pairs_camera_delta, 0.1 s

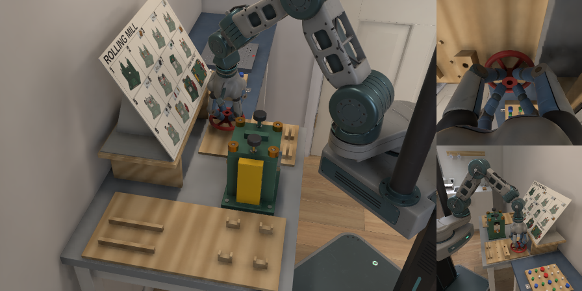R 28 -100 1367, 3 65 76, -55 -62 56, 23, tips 0 -20 157, 22 0 157, 0 22 157, -21 0 157. Base. Camera 849, 0 -77 -63

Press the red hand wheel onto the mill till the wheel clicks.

position x=+3 y=-4 z=-9 rotation rx=-2.4 ry=-0.7 rz=+0.1 grip=-15 thumb thumb_x=+0 thumb_y=+23 thumb_z=-13 index index_x=-33 index_y=+0 index_z=-21 middle middle_x=+0 middle_y=-34 middle_z=-22 ring ring_x=+33 ring_y=+0 ring_z=-21 | base forward=+0 left=+0 turn_left=+0.0
